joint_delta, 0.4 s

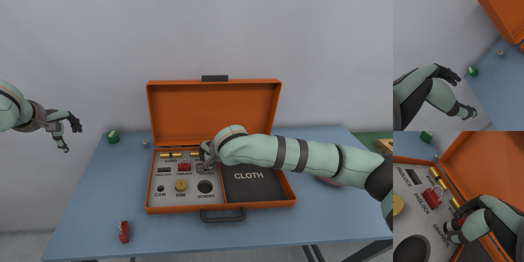R joints 74 47 -66 108 66 -83 90, 543 -64 44, 4 4 -100, 96 26 5, 32, tips 12 17 105, 18 62 105, 3 61 105. L joints 81 86 -65 113 88 -72 74, 550 301 160, 6 0 -100, -100 1 -6, 60, tips 13 -3 105, 18 -76 106, 3 -76 106. Torso joints 221. Base. Camera 165 -5 494, 77 -6 -64, -6 -100 1

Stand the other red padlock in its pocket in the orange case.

R521510510509534481503499t500500500i499500500m500500500 L500500500500500500500499t500500500i500500500m500500500 B500500500
